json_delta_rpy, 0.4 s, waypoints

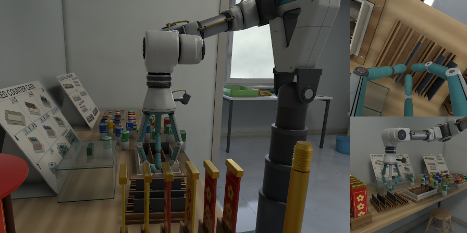R 506 155 86, 0 0 -100, 15 99 0, 13, tips 0 -12 199, 11 6 199, -11 6 200. Base. Camera 619 742 349, -25 -95 -21, -97 25 2

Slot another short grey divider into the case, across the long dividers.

{"arm": {"position": {"x": -1.1, "y": 0.2, "z": -34.2}, "rotation": {"roll": -0.3, "pitch": -0.3, "yaw": -0.5}, "grip": 0.10, "thumb": {"thumb_x": 0.0, "thumb_y": -3.0, "thumb_z": 0.0}, "index": {"index_x": 2.0, "index_y": 1.0, "index_z": 0.0}, "middle": {"middle_x": -2.0, "middle_y": 1.0, "middle_z": 0.0}}, "base": {"forward": 0.0, "left": 0.1, "turn_left": 0.0}}
